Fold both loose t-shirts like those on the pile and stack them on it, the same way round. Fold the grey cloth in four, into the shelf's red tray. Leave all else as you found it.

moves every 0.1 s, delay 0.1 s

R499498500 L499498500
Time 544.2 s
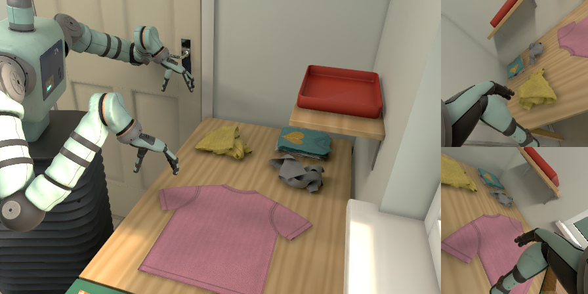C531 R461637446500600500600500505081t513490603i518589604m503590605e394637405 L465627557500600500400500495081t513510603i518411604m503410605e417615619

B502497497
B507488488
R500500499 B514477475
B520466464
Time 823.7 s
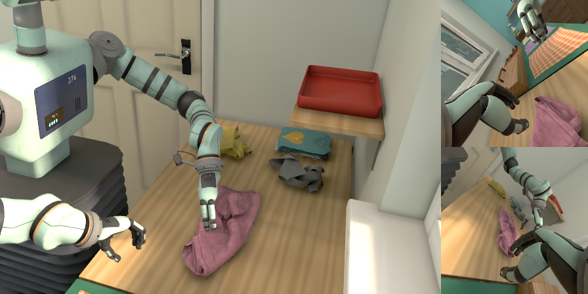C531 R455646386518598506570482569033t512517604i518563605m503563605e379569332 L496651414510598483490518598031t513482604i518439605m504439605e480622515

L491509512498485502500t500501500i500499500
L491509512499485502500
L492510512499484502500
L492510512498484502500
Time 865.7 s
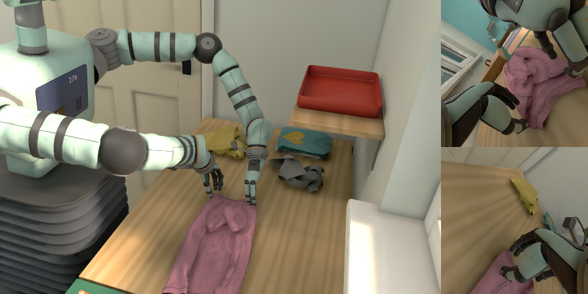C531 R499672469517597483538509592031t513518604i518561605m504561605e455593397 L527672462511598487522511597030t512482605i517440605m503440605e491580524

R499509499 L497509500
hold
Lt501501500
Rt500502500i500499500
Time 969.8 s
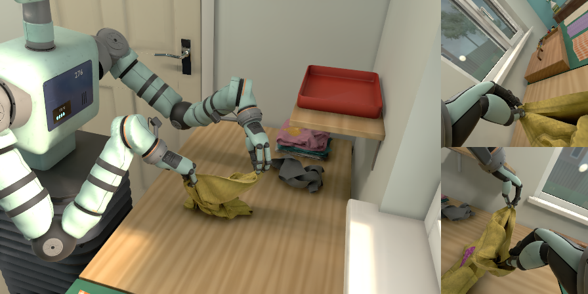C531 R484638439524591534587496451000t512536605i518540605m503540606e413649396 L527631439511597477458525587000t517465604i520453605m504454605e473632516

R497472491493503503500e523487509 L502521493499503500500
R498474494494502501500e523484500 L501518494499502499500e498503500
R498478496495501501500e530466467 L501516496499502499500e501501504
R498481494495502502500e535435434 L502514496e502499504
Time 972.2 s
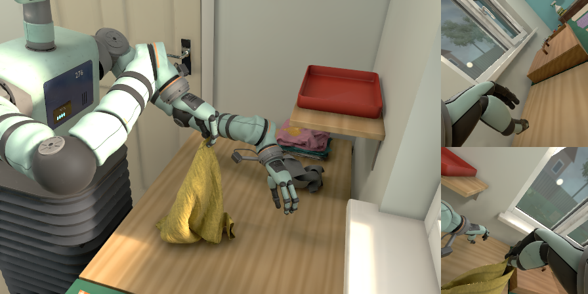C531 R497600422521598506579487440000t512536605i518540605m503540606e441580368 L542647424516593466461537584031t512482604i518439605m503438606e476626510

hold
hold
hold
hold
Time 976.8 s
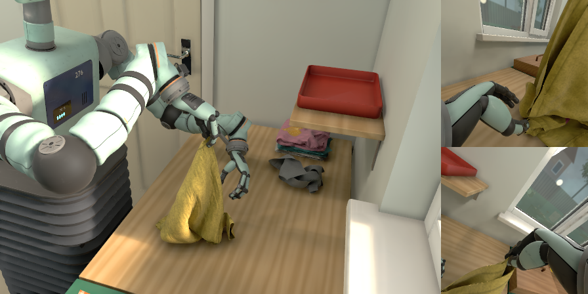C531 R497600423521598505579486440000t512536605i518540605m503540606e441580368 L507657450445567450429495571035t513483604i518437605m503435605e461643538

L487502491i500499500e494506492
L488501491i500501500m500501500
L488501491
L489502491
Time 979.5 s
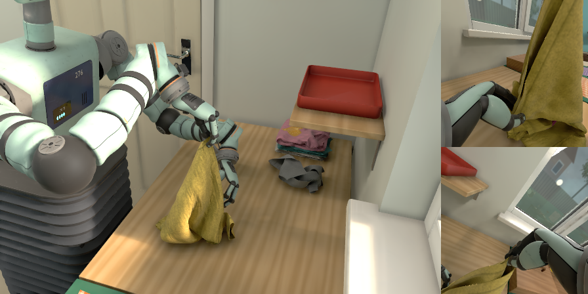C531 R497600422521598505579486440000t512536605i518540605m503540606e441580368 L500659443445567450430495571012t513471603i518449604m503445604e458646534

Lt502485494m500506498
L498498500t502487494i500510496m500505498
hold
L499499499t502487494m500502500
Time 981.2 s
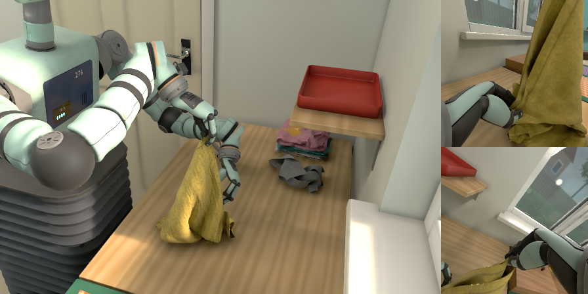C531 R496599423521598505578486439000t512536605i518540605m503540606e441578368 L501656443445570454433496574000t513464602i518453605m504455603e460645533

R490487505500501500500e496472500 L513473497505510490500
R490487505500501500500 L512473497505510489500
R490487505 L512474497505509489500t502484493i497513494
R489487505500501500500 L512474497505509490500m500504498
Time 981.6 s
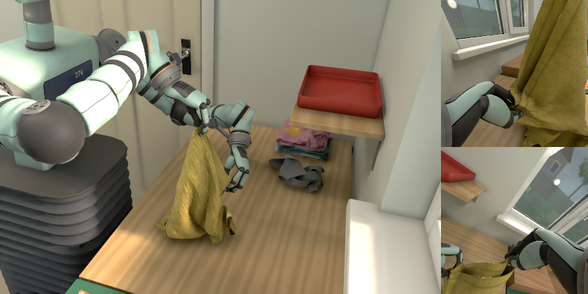C531 R492594425522597505577486438000t512536605i518540605m503540606e439566368 L507645442451581468444499583000t513464602i521454605m504455603e471635530

R489487505500502500500e495477502 L512473497505510490500
R489487506e495475504 L512472496505510489500
R488487509500501501500e496476508 L511470495504510488500
R487487511500501501500e495474509 L509469495503510488500
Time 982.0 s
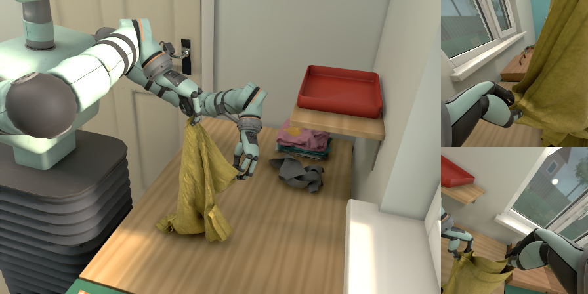C531 R488589427522597504576486437000t512536605i518540605m503540606e437556369 L514634441462590481458501591000t513463602i520454605m503454603e480624525

R487487510500501500500 L509469495503510488500
R487486510500502500500 L510468494503510487500
R486488510e493476511 L510469494503510487500
R486487511500501500500e490473511 L509469495503510488500
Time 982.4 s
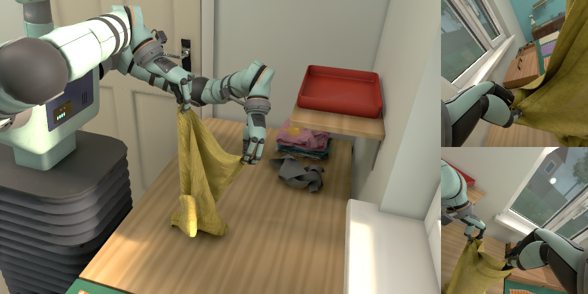C531 R482584432522598504574486435000t512536605i518540605m503540606e435545373 L519621438477597491473502596000t513463602i520454605m503454603e486612519

R486487511500501500500e490476511 L509469495503509488500
R487487510500501500500e489477512 L509470494503509487500
R487487510e488478512 L509470495503510487500
R490487511501502500500e489479513 L507467496502509490500
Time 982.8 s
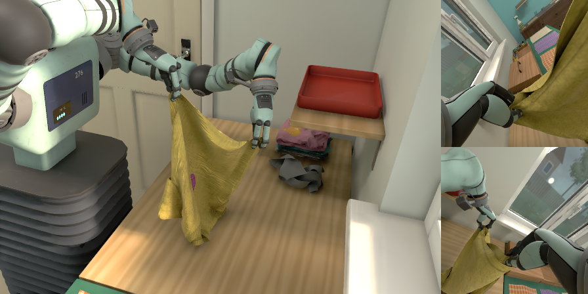C531 R477579436522597503573485434000t512536605i518540605m503540606e429532379 L524608436495600498488501599000t513463602i520454605m503454603e489600513

R493487511e490481514 L504464497501507493500
R495487511501502499500e490483513 L503463498500506494500
R495488511502502498500e490485513 L503463498499506494500
R495488511502502499500 L503463497499506494500
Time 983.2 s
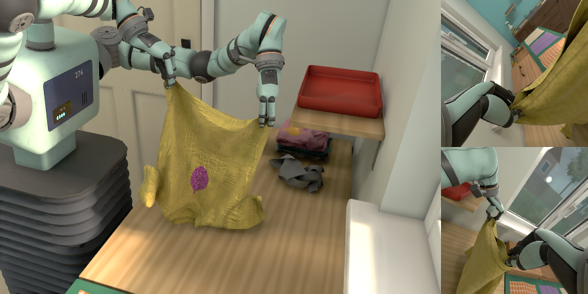C531 R474574441523597504571486431000t512536605i518540605m503540606e424523385 L528593435506600500500501600000t513463602i520454605m503454603e490588508

R495487510501502499500 L503463497500506494500
R495487510501502499500 L502463498500506495500
R495487511502502499500 L502463498500506494500
R495488511501502498500 L503463498499506494500
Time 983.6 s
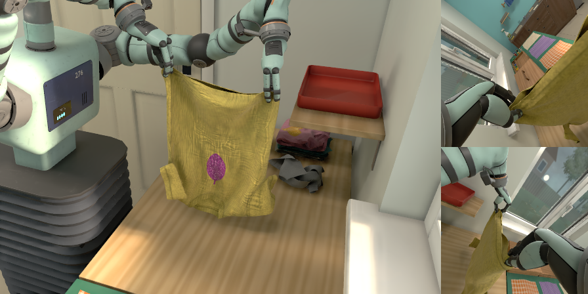C531 R472569445525597506569486429000t512536605i518540605m503540606e420518390 L530577433514599498509500600000t513463602i520454605m503454603e489575503

R495488510501502498500 L503464498499506494500
R496491507 L501476499500504496500
R498496503
hold
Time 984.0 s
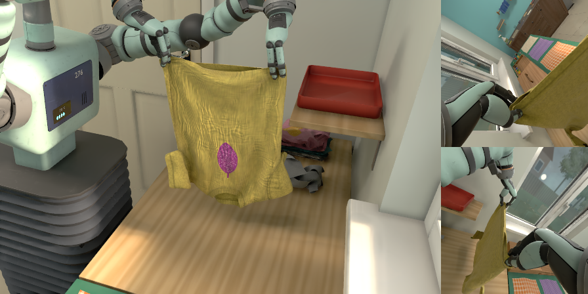C531 R471565449527596506567486427000t512536605i518540605m503540606e418515394 L531565432520598496517500599000t513463602i520454605m503454603e484561497

L499499501
hold
hold
hold
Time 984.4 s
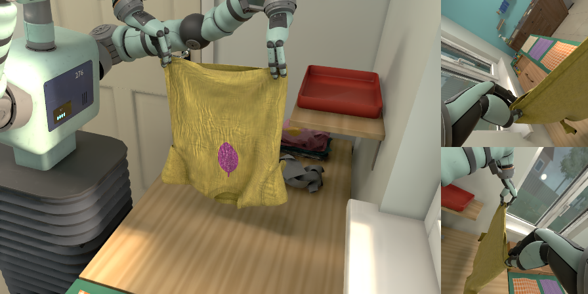C531 R471565449527596506567486427000t512536605i518540605m503540606e418515394 L532565432520598497517500599000t513463602i520454605m503454603e484561497

hold
hold
hold
hold
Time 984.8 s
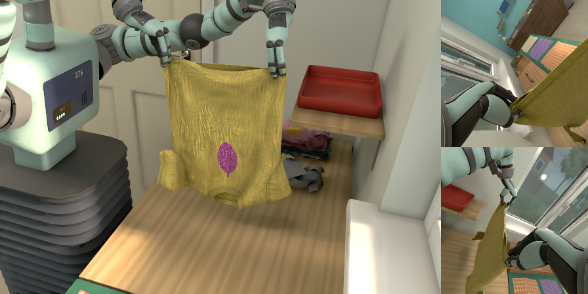C531 R471565449527596506567486427000t512536605i518540605m503540606e418515394 L531565432520598496517500599000t513463602i520454605m503454603e484561498

hold
hold
hold
hold
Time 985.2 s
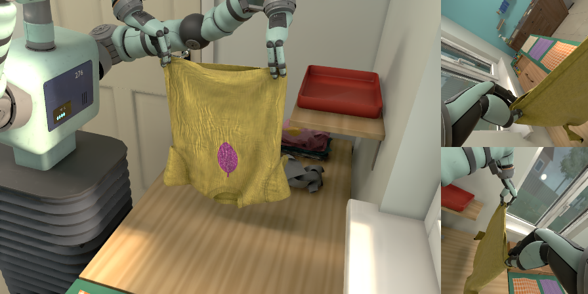C531 R471565449527596506567486427000t512536605i518540605m503540606e418515394 L531565432520598496517500599000t513463602i520454605m503454603e484561498

hold
hold
hold
hold
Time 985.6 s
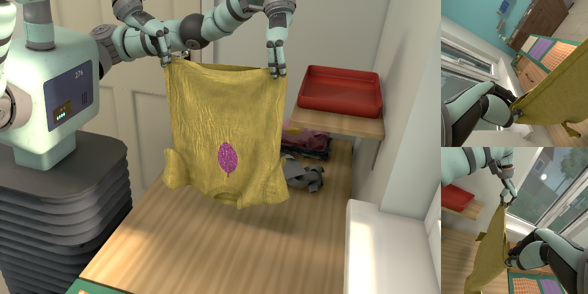C531 R471565449527596506567486427000t512536605i518540605m503540606e418515394 L531565432520598496517500599000t513463602i520454605m503454603e484561498

hold
hold
hold
hold
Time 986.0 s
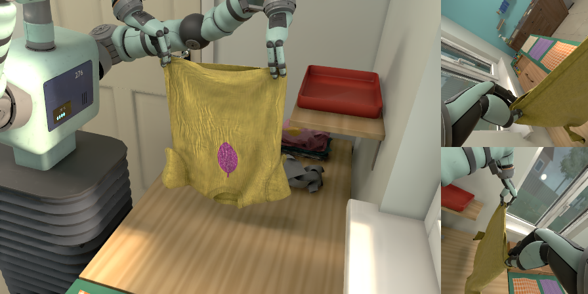C531 R471565449527596506567486427000t512536605i518540605m503540606e418515394 L531565432520598496517500599000t513463602i520454605m503454603e484561498

hold
hold
hold
hold
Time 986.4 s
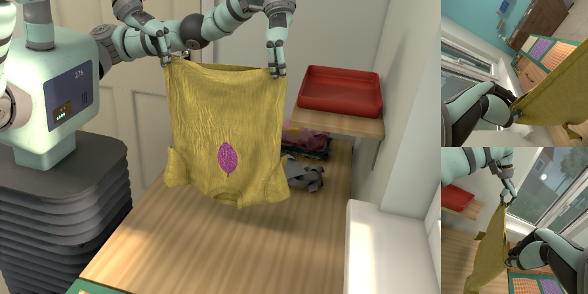C531 R471565449527596506567486427000t512536605i518540605m503540606e418515394 L531565432520598496517500599000t513463602i520454605m503454603e484561498

hold
hold
hold
hold
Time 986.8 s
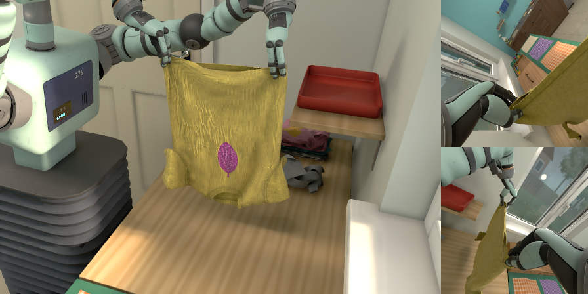C531 R471565449527596506567486427000t512536605i518540605m503540606e418515394 L531565432520598496517500599000t513463602i520454605m503454603e484561498

hold
hold
hold
hold
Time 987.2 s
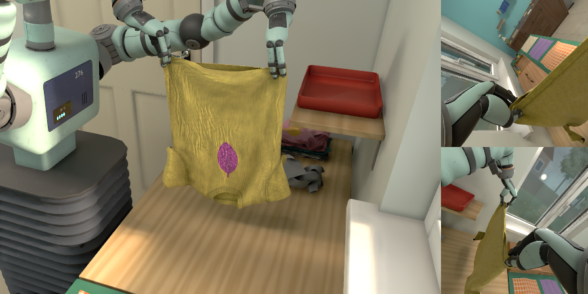C531 R471565449527596506567486427000t512536605i518540605m503540606e418515394 L531565432520598496517500599000t513463602i520454605m503454603e484561498

hold
hold
hold
hold
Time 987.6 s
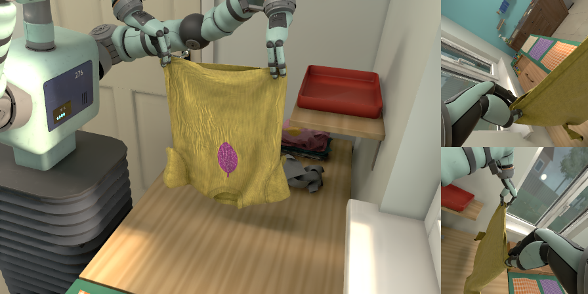C531 R471565449527596506567486427000t512536605i518540605m503540606e418515394 L531565432520598496517500599000t513463602i520454605m503454603e484561498

hold
hold
hold
R501501514500494500500 L501501514
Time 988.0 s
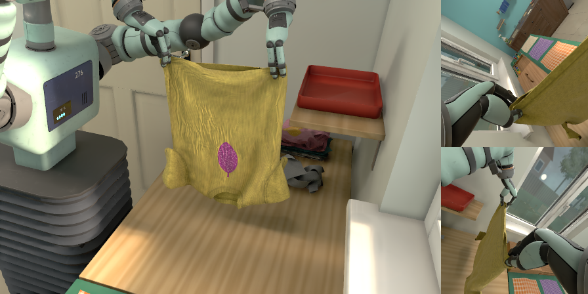C531 R471565449527596506567486427000t512536605i518540605m503540606e418515394 L531565432520598496517500599000t513463602i520454605m503454603e484561498

R504503529501488501500 L503504527500500499500
R506504535501486502500 L505505533
R506504535501486501500e523514510 L506505533500500499500
R505504533501486501500 L505504532
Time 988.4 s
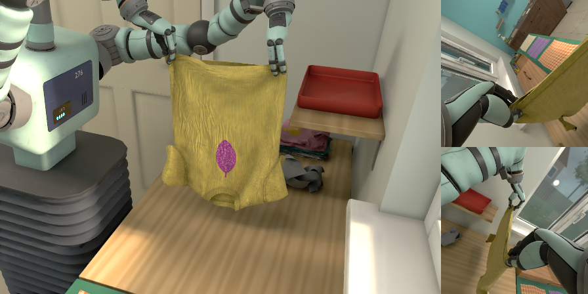C531 R473567461523597511579488440000t512536605i518540605m503540606e424517398 L533567443522598496517500599000t513463602i520454605m503454603e488567505

R505504531502486501500 L504504531500500499500
R505504531502486501500 L503504530500500499500
R505504532502486501500 L504505530
R506506530501487501500 L506506529
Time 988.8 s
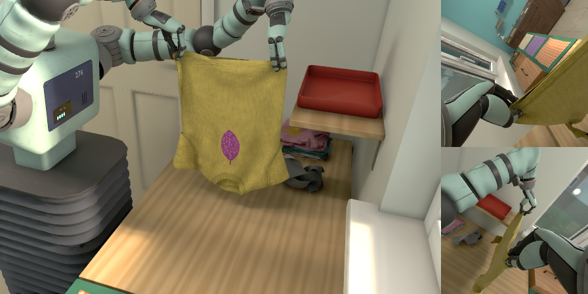C531 R476570476518597517590491457000t512536605i518540605m503540606e432523404 L536569457524597496516500599000t513463602i520454605m503454603e492573517

R507508528501488501500e521521512 L507508528
R508508526501489501500e520522512 L507508527500500500500
R508508526501489501500e517521513 L507508526
R507509526501489500500e516522513 L507509526
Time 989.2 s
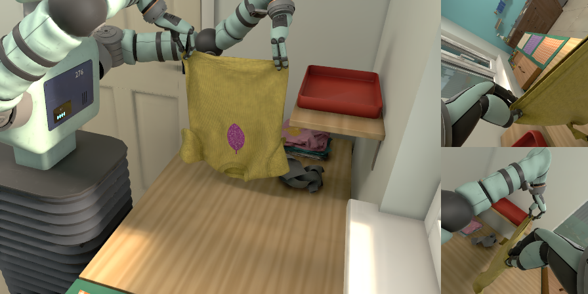C531 R480574489512597521596493474000t512536605i518540605m503541606e440531411 L540573470523597496516501599000t513463602i520454605m503454603e493577526

R507508526501489500500 L507508526
R508508525501489501500 L507507526
R507510523501490501500 L506509524
R502517512500494500500 L503516512e498516505
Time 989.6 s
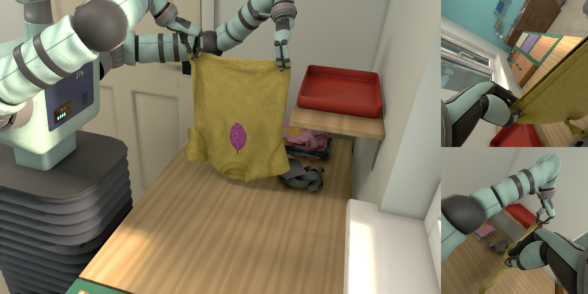C531 R483578501507597523599495490000t512536605i518539605m503541606e446539418 L543578482523597495516501599000t513463602i520454605m503454603e492580534

R498523500499498500500 L499523499500499500500
R497525494498499500500 L496525493499499500500
R496526491498500500500 L496526491499499500500
R494526486498501499500 L494525486499499500500
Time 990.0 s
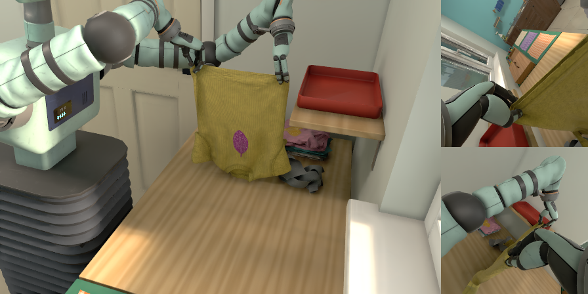C531 R484589501506598521600495494000t512536605i518539605m503541606e449545419 L544589482524597495515502599000t513463602i520454605m503454603e492589536

R492524480498501500500 L492524480499499500500
R490523476498501500500 L491523476499498500500
R490524475498501500500e504512481 L490523475
R491524476498501500500e504513481 L491524475499499500500
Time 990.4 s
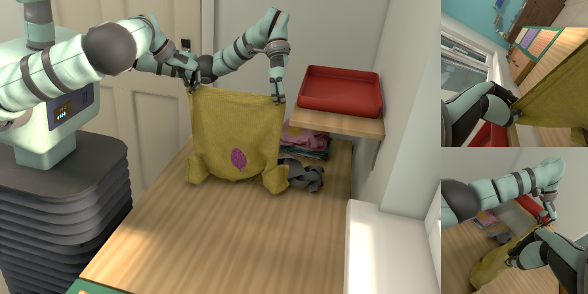C531 R481601492507598518600494492000t512536605i518539605m503541606e451548413 L541600473524597494513503599000t513463602i520454605m503454603e490599534

R491524476498501500500e503512482 L491524476499499500500e494521484
R491524476498501500500 L491523477499499500500
R491524476498501500500 L491524476499499500500
R491523477497501500500 L491523476499499500500
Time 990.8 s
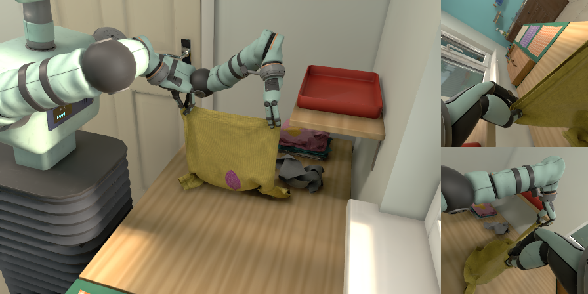C531 R477612482508598516599493491000t512536605i518539605m503541606e452554405 L538612463523597493511504599000t513463602i520454605m503454603e487609528

R491524476497501500500 L491523476499498500500
R491524475498501500500 L491524475
R491524475498501500500 L491524474499499499500
R491524475497501500500 L491524474498499499500
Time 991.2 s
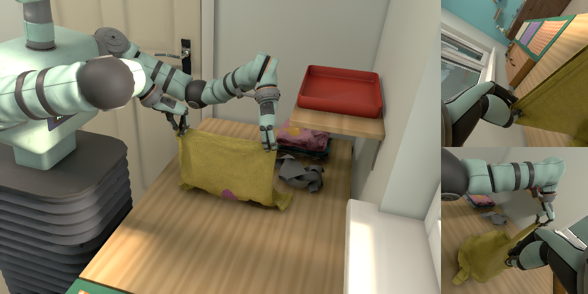C531 R474624471509599513599493490000t512536605i518540605m503541606e452558398 L534623451523597492509506599000t513463602i520454605m503454603e484616523

R491524475497501500500 L491523474498499499500
R492523474497501500500 L491524475498498499500
R491523475497501500500 L491523475
R491524475498501500500 L491523475499499500500e489511481
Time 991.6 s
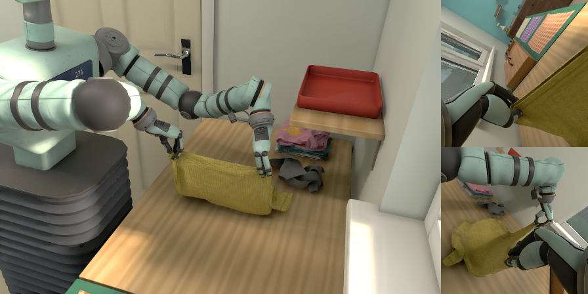C531 R471635459509599508599492489000t512536605i518540605m503541606e451565390 L531635440525596490507508599000t513463602i520454605m503454603e480622516

R491524475498501500500 L491524475498499500500e489510482
R492524475497501500500 L492524474498498499500e494504489
R492524475497501500500 L492523475e500497494
R492523477498501500500 L492522478498499499500e501497493
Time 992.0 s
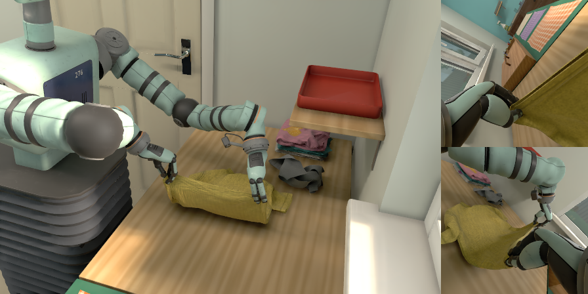C531 R468647447509599505599491487000t512536605i518540605m503541606e449573382 L528646428525596489505510599000t513463602i520454605m503454603e476626510

R493521479498501500500 L493520479498499499500e500497492
R493520480498500500500 L493520479498499499500e499497489
R494520479498500500500 L494521480498499499500e496499486
R493521479 L493520480498499500500
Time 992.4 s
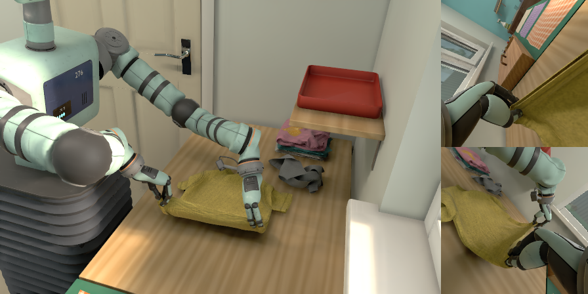C531 R465657437509600502599491487000t512536605i518540605m503541606e446580375 L525657418526596487503512599000t513463602i520454605m503454603e476625507

R493521479498500500500 L493520480498499500500
R493521479497500501500 L493520479498499499500
R494520480 L493519479498498499500
R494517481 L493517481498498499500
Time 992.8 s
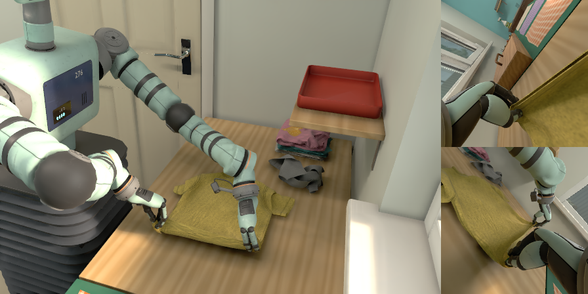C531 R463667427509600499599491487000t512536605i518540605m503541606e440587368 L523667408527595485502515599000t513463602i520454605m503454603e472625499

R494515481 L493515482
R494515482e482512484 L493514482499499500500
R494513484e483512486 L494512484498499500500
R496507491 L496506491e496484481
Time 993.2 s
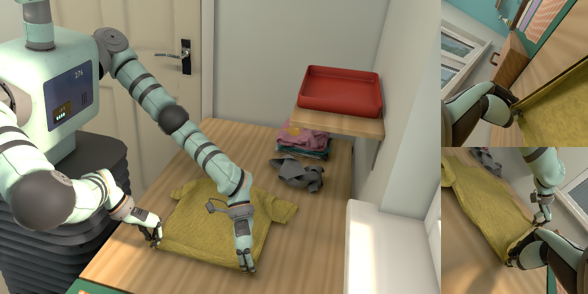C531 R461675419508600499599492487000t512536605i518540605m503541606e433591361 L521674399527595484500517599000t513463602i520454605m503454603e468622488

R499501498 Le500489491
hold
R499499502 L498498503
hold
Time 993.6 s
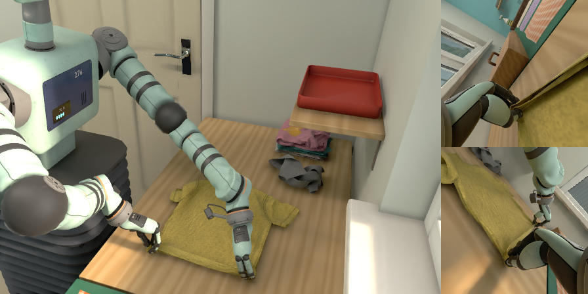C531 R460676417508600499599492487000t512536605i518540605m503541606e431593359 L520676398528595483499518598000t513463602i520454605m503454603e467618484

hold
L498497502
L498497503
hold
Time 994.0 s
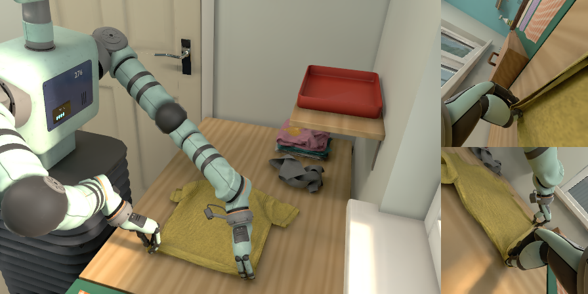C531 R460676417508600499599492487000t512536605i518540605m503541606e431593359 L520676397528595483500518598000t513463602i520454605m503454603e467618484

L498497503
hold
hold
Rt504523489i498487493 L499498501t502485494m500504499
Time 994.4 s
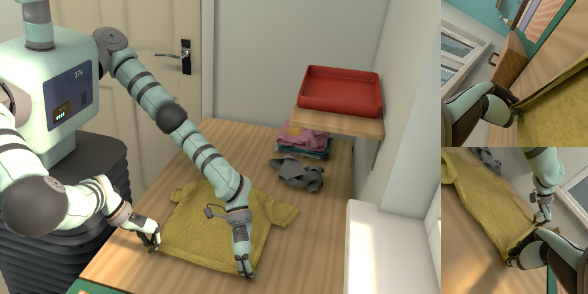C531 R460676417508600499599492487000t512536605i518540605m503541606e431593359 L520676398528595483500518598000t513463602i520454605m503454603e467619485

Rt503516494i498492496m501494496 L498497501498500500500t501493498i497507497m500501500
R499498500t501501499i500503500m500504499 L498497501t500505501i498498499m500496501
Rt501499500m500502499 L498498501498500500500t500509502i498496500m500496501
R499498500t502492500i501511501m501508499 L497497500497500500500t501516502i499491500m500490501e503500503
